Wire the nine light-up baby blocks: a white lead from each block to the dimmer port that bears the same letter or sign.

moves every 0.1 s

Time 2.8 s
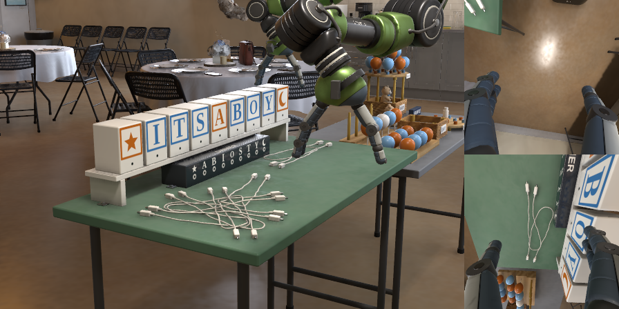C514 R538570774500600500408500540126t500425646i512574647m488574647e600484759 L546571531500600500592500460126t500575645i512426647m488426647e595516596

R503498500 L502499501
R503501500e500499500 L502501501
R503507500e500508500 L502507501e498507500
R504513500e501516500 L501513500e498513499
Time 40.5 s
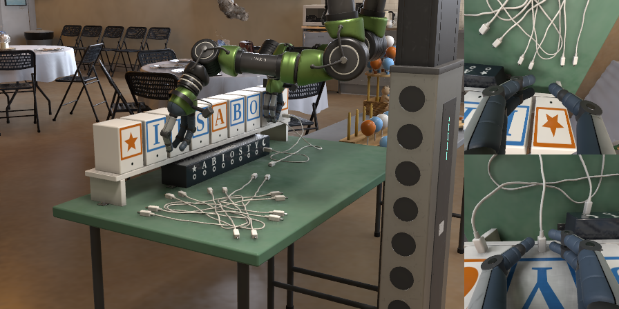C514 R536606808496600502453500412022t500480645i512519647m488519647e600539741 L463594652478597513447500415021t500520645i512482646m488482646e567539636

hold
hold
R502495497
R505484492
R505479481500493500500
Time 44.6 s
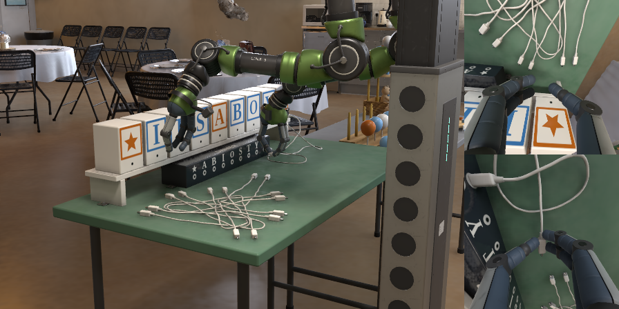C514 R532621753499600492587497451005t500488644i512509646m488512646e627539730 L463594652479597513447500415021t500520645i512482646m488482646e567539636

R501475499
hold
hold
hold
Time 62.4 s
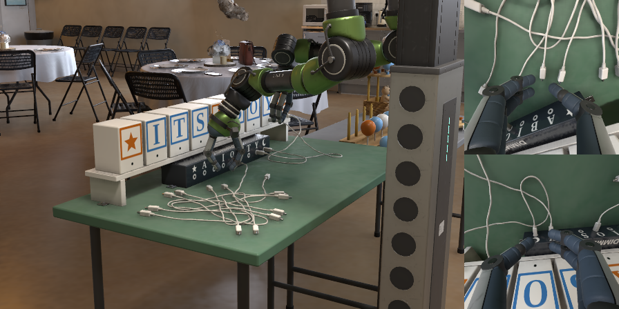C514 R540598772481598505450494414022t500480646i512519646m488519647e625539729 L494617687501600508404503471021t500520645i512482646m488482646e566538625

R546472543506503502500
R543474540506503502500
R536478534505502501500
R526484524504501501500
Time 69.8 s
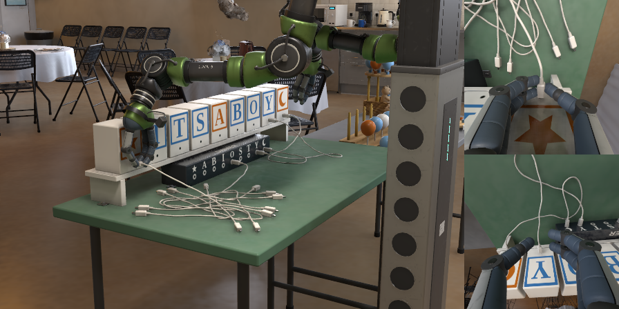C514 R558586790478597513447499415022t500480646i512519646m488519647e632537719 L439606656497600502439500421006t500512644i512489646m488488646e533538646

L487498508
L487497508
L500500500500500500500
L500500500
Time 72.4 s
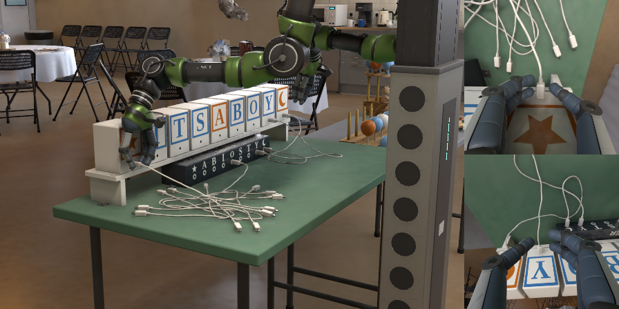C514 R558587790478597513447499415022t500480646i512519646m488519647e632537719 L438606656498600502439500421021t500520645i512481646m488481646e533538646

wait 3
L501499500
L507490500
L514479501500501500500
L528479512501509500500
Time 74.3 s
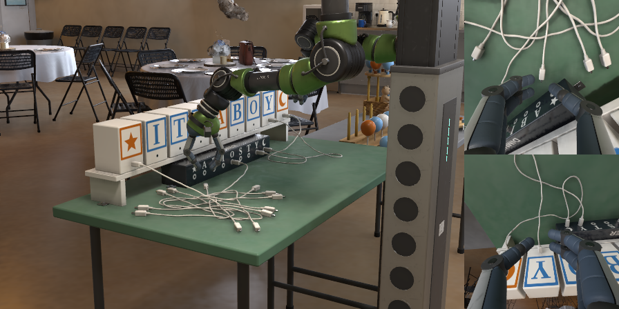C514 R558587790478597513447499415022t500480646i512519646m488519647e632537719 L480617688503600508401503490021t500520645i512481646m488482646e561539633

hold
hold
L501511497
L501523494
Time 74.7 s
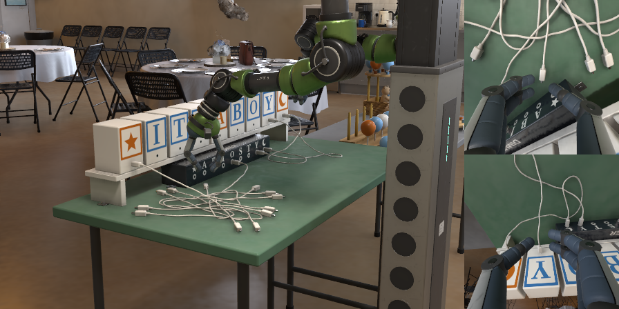C514 R558587790478597513447499415022t500480646i512519646m488519647e632537719 L481619688503600508401504490021t500520645i512481646m488482646e561539633

L502531493
L502530494t500497500i500504500m500503500
L501525497t500496500m500504500
L499519499t500496500i500505500
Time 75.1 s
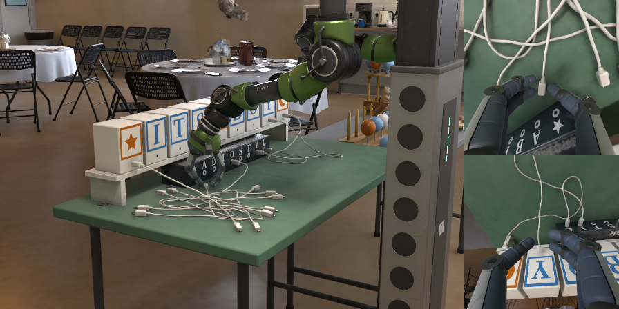C514 R558587790478597513447499415022t500480646i512519646m488519647e632537719 L481629686503600508401504490016t500517645i512484646m488484646e560540634

L499511500t500496500i500505500m500504500
Lt500496500i500505500m500504500
Lt500496500i500505500
Lt500499500i500505500m500499500
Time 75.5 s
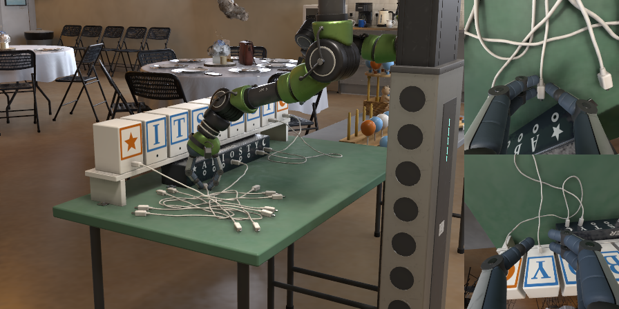C514 R558587790478597513447499415022t500480646i512519646m488519647e632537719 L480630687502600508401503490009t500514645i512488647m488487647e559540635

Lt500501500i500505500m500499500
Lt500497499i500502499m500503499
Lt500490496i500506497m500508497
L501501499t500484493i500509495m500513495
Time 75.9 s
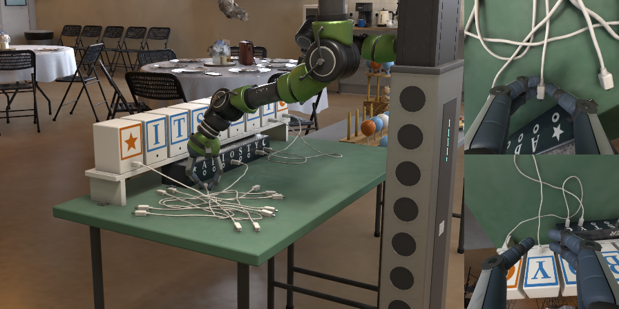C514 R558587790478597513447499415022t500480646i512519646m488519647e632537719 L480630687503600508401503490007t500513645i512490646m488487646e559540635

L502495499i500511495
L503488498
L501477499
L500470500
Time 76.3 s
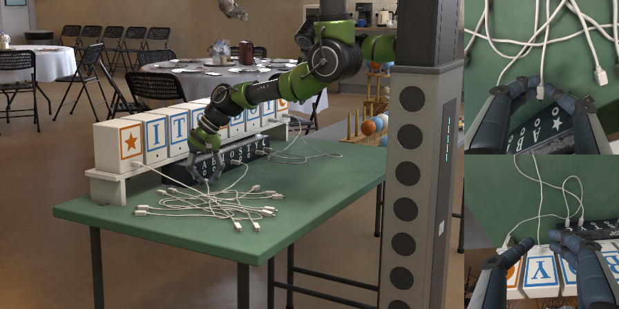C514 R558587790478597513447499415022t500480646i512519646m488519647e632537719 L481626686503600508401504490006t500512644i512490646m488487646e560539634

L499468500
L500471500
L500480500
hold
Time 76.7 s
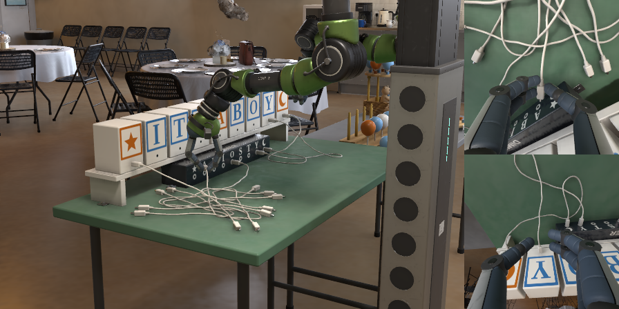C514 R558587790478597513447499415022t500480646i512519646m488519647e632537719 L481617686503600508401504490006t500512644i512490646m488487646e562539632

hold
hold
hold
L504502502500484498500
L508504503500467496500
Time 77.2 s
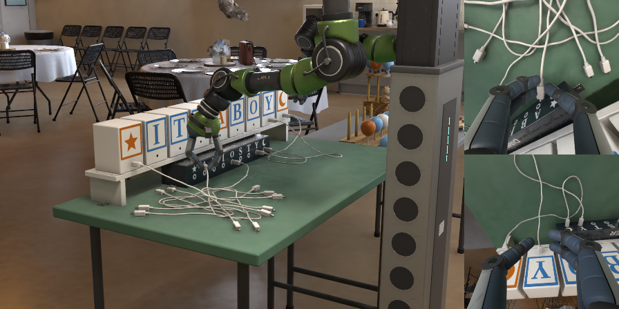C514 R558587790478597513447499415022t500480646i512519646m488519647e632537719 L481617687503600509401504486006t500512644i512490646m488487646e562539632

L509507505501454495500
L507509506501451495500
L503512506502453495500
L499514507502458496500
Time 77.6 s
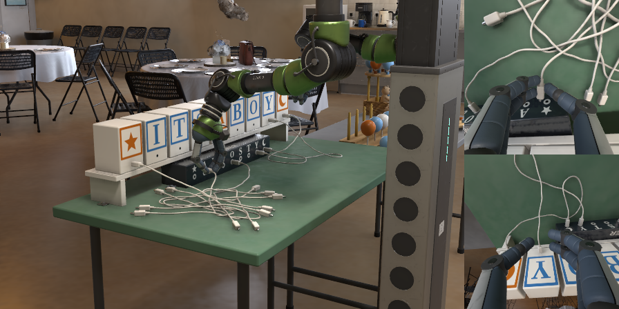C514 R558587790478597513447499415022t500480646i512519646m488519647e632537719 L483620689504599512424511436006t500512644i512490646m488487646e556540637

L495516508502471497500
L493515508
L494510505
hold
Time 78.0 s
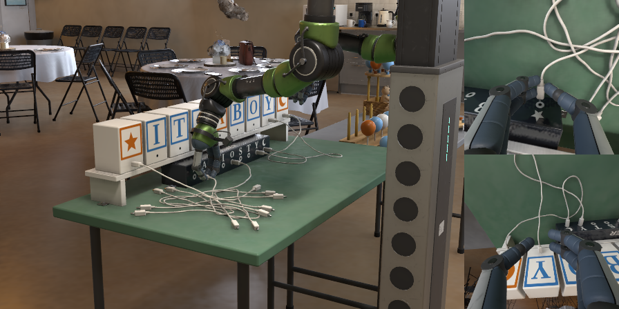C514 R558587790478597513447499415022t500480646i512519646m488519647e632537719 L481625691503599515443514419006t500512644i512490646m488487646e550540642

L500501500
hold
hold
hold
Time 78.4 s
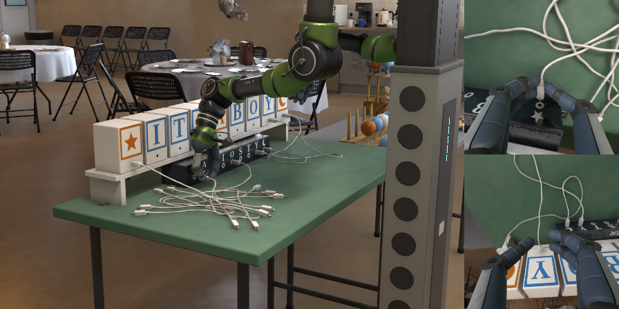C514 R558587790478597513447499415022t500480646i512519646m488519647e632537719 L481626691503599515443514419006t500512644i512490646m488487646e550540642

L499499501
L497499502
L496500503
L495500503
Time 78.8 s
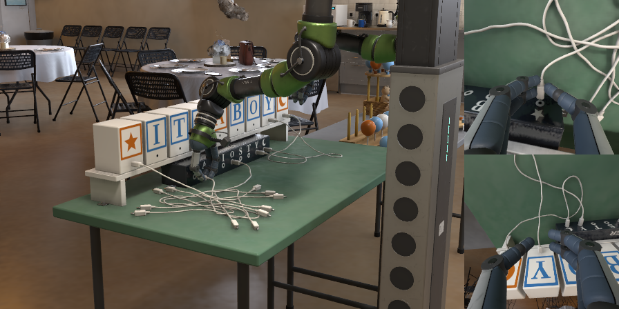C514 R558587790478597513447499415022t500480646i512519646m488519647e632537719 L480626692503599515443514419006t500512644i512490646m488487646e549540643

L495500503
L495499503
L495498504
L495498504
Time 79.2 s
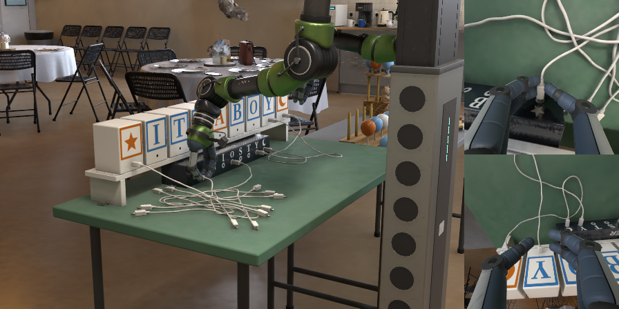C514 R558587790478597513447499415022t500480646i512519646m488519647e632537719 L478626693503599515443514419006t500512644i512490646m488487646e547540644

L494499505
L493499505
L492499506
L491499506
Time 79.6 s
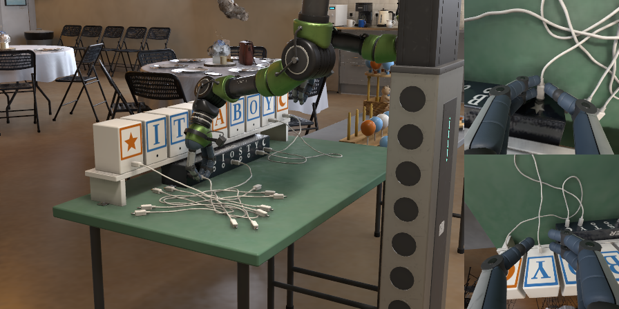C514 R558587790478597513447499415022t500480646i512519646m488519647e632537719 L477626694503599514443514419006t500512644i512490646m488487646e546540646

L491499507
L489498508
L488498509
L486498509
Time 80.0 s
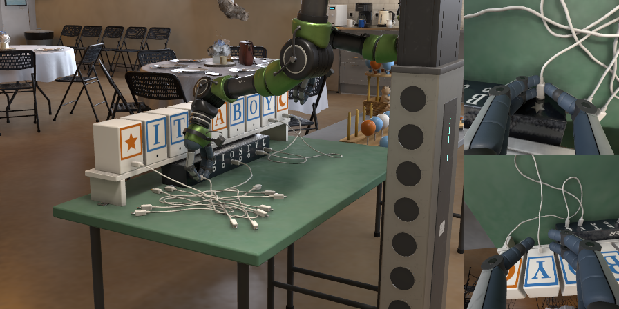C514 R558586790478597513447499415022t500480646i512519646m488519647e632537719 L476626695504599514443514419006t500511644i512490646m488487646e544540647

L500499500501500501500
L500499500
hold
hold
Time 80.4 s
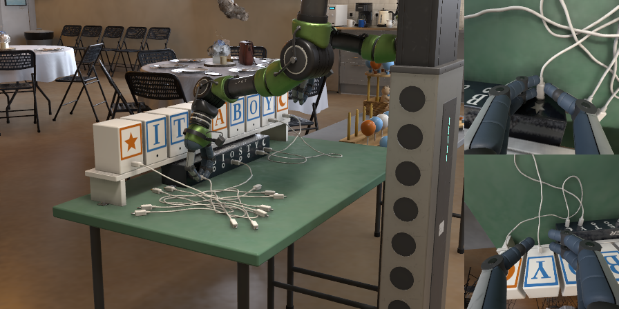C514 R558587790478597513447499415022t500480646i512519646m488519647e632537719 L476626694504599514442514419006t500511644i512489646m488487646e545540646

hold
hold
L499498500501499501500
L500498500
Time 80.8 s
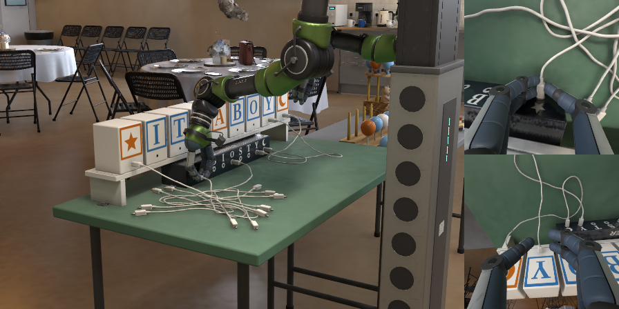C514 R558587790478597513447499415022t500480646i512519646m488519647e632537719 L477626694503599515443514419006t500511644i512490646m488487646e545540646

hold
L500498500500500501500
hold
hold
hold
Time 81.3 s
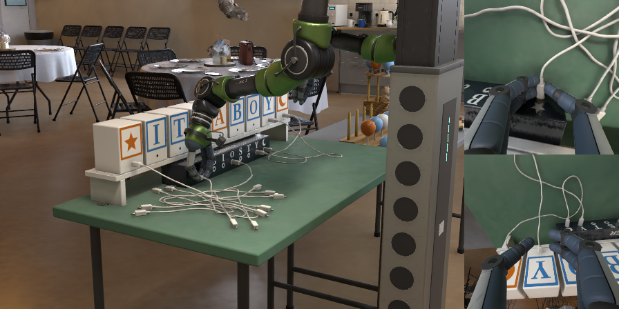C514 R558587790478597513447499415022t500480646i512519646m488519647e632537719 L477626694503599515443514419006t500511644i512490646m488487646e546540646

Lt500492497i500507497m500508497
Lt500501500i500498499m500500499
Lt500508501i500493500m500495500
Lt500508501i500492500m500495500
Lt500508501i500492501m500495500
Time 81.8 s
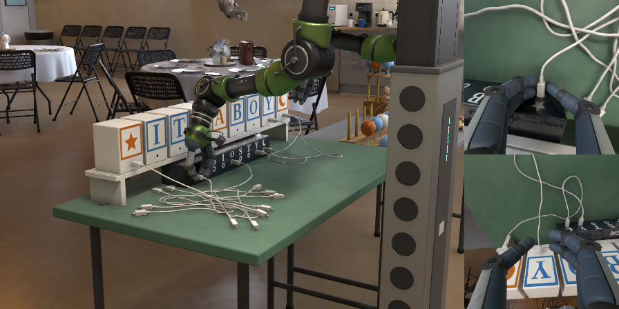C514 R558587790478597513447499415022t500480646i512519646m488519647e632537719 L476625695502599515443514419018t500518645i512483646m488483646e546540646

L502499499t500503501i500496501m500497501
Lm500499500
Li500501500
L501500499i500501500
L501498499
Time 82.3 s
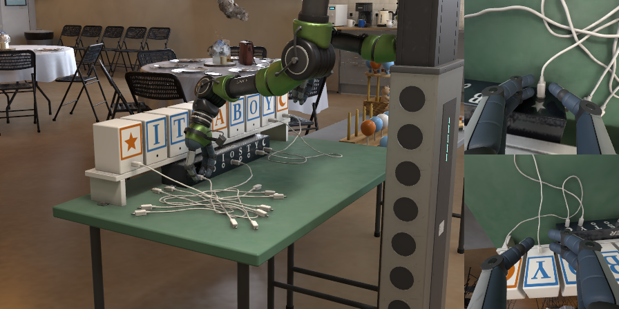C514 R558587790478597513447499415022t500480646i512519646m488519647e632537719 L477625695502599515443514419022t500520646i512481647m488481646e546540646

L504486496500499500500
L507473493500495501500
L509473489501480503500
L510480485503465506500
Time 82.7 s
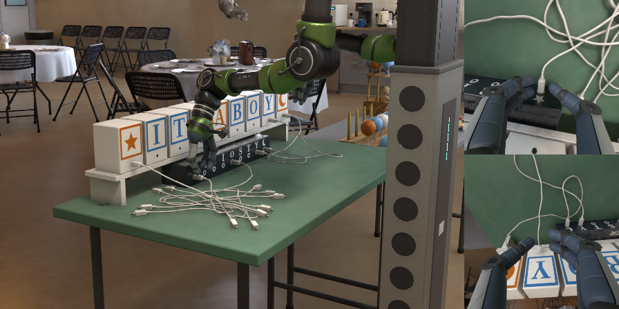C514 R558587790478597513447499415022t500480646i512519646m488519647e632537719 L478619693500599515449513415022t500520646i512481647m488481646e549540643

L510491482504454508500
L509496480504451509500
L508500479504450509500
L507500479504449508500
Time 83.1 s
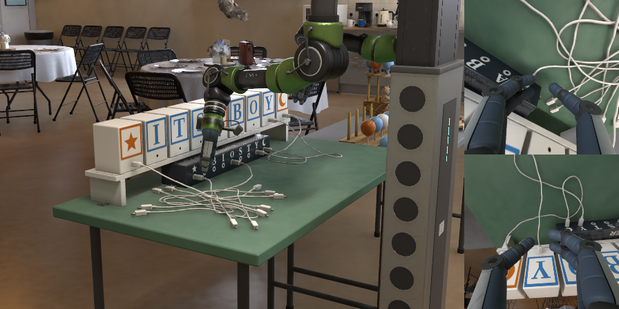C514 R558587790478597513447499415022t500480646i512519646m488519647e632537719 L481616687481597514501515401022t500520646i512481647m488481646e553540639

L508501479504448507500
L508500479504448506500
L508501479504448505500
L507501478505447503500
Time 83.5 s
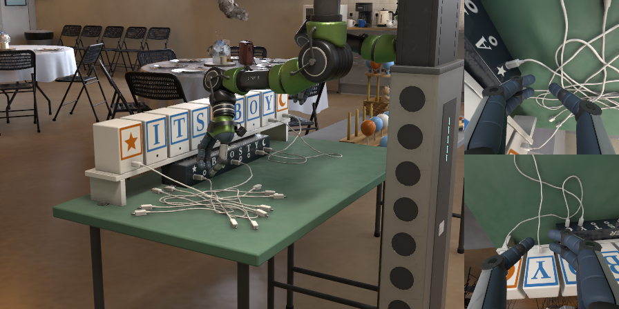C514 R558587790478597513447499415022t500480646i512519646m488519647e632537719 L483617679467595502558522421022t500520646i512481647m488481646e555540637

L507501479505447501500
L506500479505447499500
L506500479504448496500
L505500479503449494500
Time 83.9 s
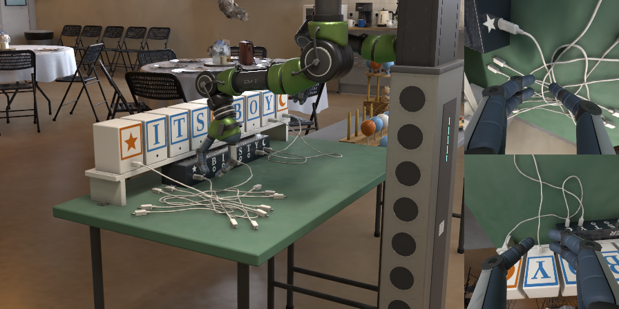C514 R558587790478597513447499415022t500480646i512519646m488519647e632537719 L486617672471595488593525473022t500520646i512481647m488481646e556540638

L505500479503450492500
L505500479503450491500
L505500479504450490500
L505500479504450490500
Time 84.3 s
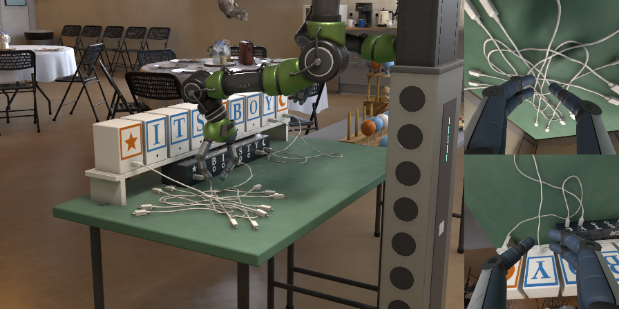C514 R558587790478597513447499415022t500480646i512519646m488519647e632537719 L488617665492598480594515532022t500520646i512481647m488481646e554540639

L504500479504451489500
L504500479503453487500
L505500479502454486500
L505501479502454485500
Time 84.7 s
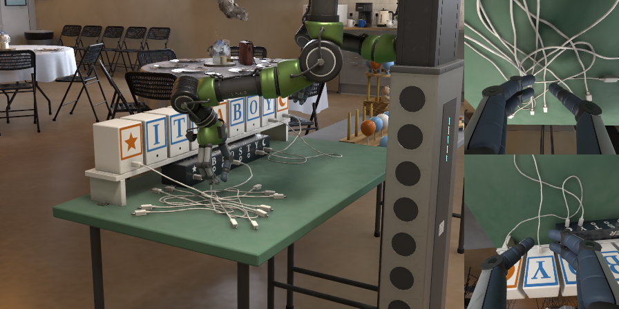C514 R558587790478597513447499415022t500480646i512519646m488519647e632537719 L490618658517598487561500579022t500520646i512481647m488481646e553540640

L505501479502453485500
L505501478502453486500
L505500478502453487500
L507501478502452487500
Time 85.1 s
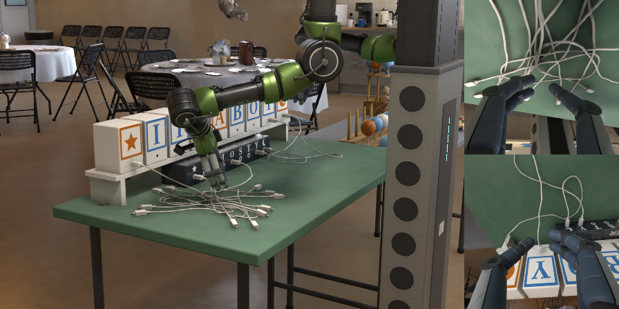C514 R558587790478597513447499415022t500480646i512519646m488519647e632537719 L492618651536593506507491599022t500520646i512481647m488481646e552540640

L507501478501452488500
L507501478501452489500
L507501478502452491500
L508501478503452493500
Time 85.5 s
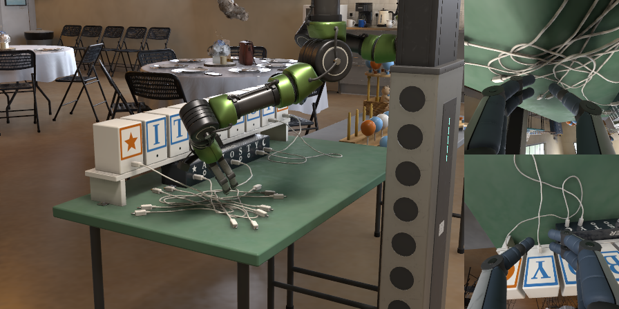C514 R558587790478597513447499415022t500480646i512519646m488519647e632537719 L495618644538587532450491586022t500520646i512481647m488481646e556540642

L509501478504453496500
L509500479504454497500
L509500479504454499500
L508501481504457499500
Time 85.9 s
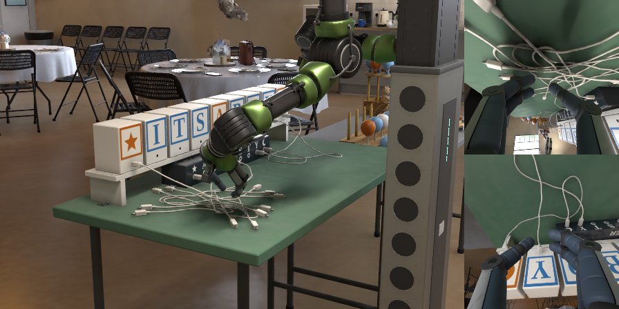C514 R558587790478597513447499415022t500480646i512519646m488519647e632537719 L497618637517583553411490544022t500520646i512481647m488481646e563539650

L506501487503470500500
hold
hold
L500500499500499500500
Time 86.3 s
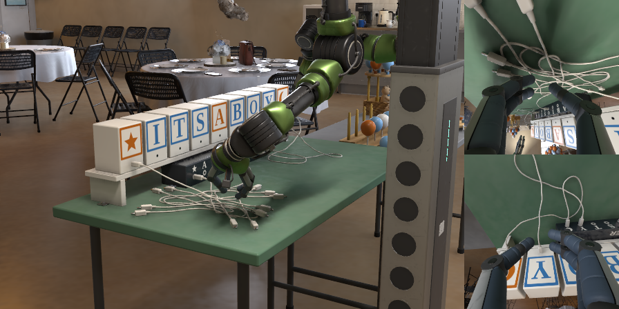C514 R558587790478597513447499415022t500480646i512519646m488519647e632537719 L498619634502581558402489519022t500520646i512481647m488481646e565538656

hold
hold
L501508500
L501517501
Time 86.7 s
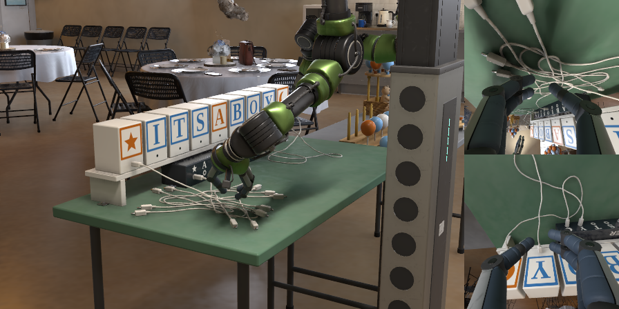C514 R558587790478597513447499415022t500480646i512519646m488519647e632537719 L498619633502581558402489518022t500520646i512481647m488481646e565538656

L501523501
L501522501
L501518500499500500500
L502514499
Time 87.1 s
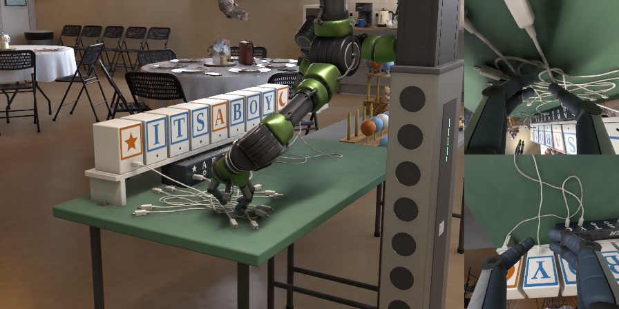C514 R558587790478597513447499415022t500480646i512519646m488519647e632537719 L498627634502581558402489518022t500520646i512481647m488481646e563539653

L505508496
L509504493
L513501489
L516501486i500497501
